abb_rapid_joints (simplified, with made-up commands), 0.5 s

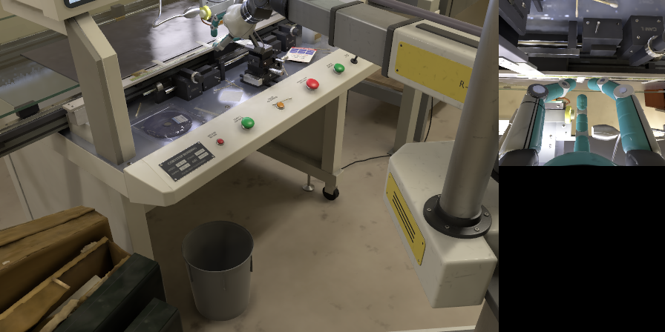R joints -30 137 128 17 -42 -84, 792 492 916, 55 55 -63, -41 83 37, 23, tips 0 -19 147, 17 10 147, -17 10 146. Torso joints 592. Camera -555 480 1432, 82 -4 -58, -6 -100 -3
MoveAbsJ [-30.4,136.5,128.5,17.2,-41.6,-84.0], v10, fine, tool0;
g_MoveTo 22.5;
Set_thumb [0.0,-19.1,146.6];
Set_index [16.6,9.6,146.7];
Set_middle [-16.8,10.0,146.4];
Set_torso [592.4];

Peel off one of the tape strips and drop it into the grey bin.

MoveAbsJ [-30.5,138.4,130.3,17.0,-41.6,-83.9], v20, fine, tool0;
g_MoveTo 22.6;
Set_thumb [0.0,-19.3,146.7];
Set_index [16.9,9.4,146.3];
Set_middle [-16.6,10.0,146.5];
Set_torso [594.5];
